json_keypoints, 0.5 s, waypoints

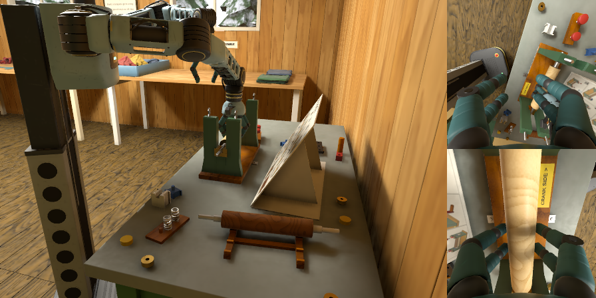R 524 -18 108, 0 0 -100, -87 49 0, 38, tips 19 -27 130, 19 27 130, -19 26 130, -19 -27 130. L 445 122 301, 0 0 -100, 98 -19 0, 44, tips 19 30 131, 19 -31 131, -19 -31 131, -19 30 131. Base. Camera 231 -1106 481, 21 91 -36, 97 -23 1
{"right": {"points": [524.3, -17.3, 227.5, 549.2, -31.6, 107.5, 499.0, -3.6, 107.5], "thumb": [18.7, -27.2, 130.4], "index": [18.6, 26.5, 130.3], "middle": [-18.6, 26.4, 130.3], "ring": [-18.6, -27.3, 130.2]}, "left": {"points": [445.1, 122.4, 420.9, 476.7, 115.8, 300.9, 413.6, 128.4, 300.8], "thumb": [18.6, 30.0, 131.4], "index": [18.6, -30.6, 130.9], "middle": [-18.6, -30.6, 131.4], "ring": [-18.6, 30.1, 131.2]}, "base": [0.0, 0.0, 0.000]}

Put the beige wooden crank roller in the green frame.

{"right": {"points": [523.6, -17.6, 273.5, 556.2, -34.9, 153.6, 491.1, -0.5, 153.5], "thumb": [18.7, -35.4, 130.7], "index": [18.6, 35.3, 130.6], "middle": [-18.6, 35.1, 130.5], "ring": [-18.6, -35.6, 130.6]}, "left": {"points": [445.1, 122.5, 420.8, 476.9, 116.1, 300.9, 413.6, 128.6, 300.8], "index": [18.6, -30.3, 130.8], "middle": [-18.6, -30.3, 131.3], "ring": [-18.6, 30.5, 130.7]}, "base": [-0.1, 0.0, 0.000]}
